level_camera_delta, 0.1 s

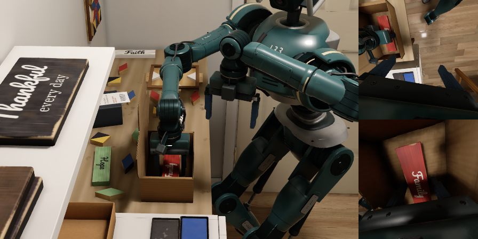R -24 953 1271, 1 100 0, -100 1 4, 64. L 136 727 1196, 0 100 0, 93 0 -37, 110. Base. Camera 978, 0 52 85, 100 0 0

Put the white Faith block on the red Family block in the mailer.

R501453508500500500500 L500500500 B500500500
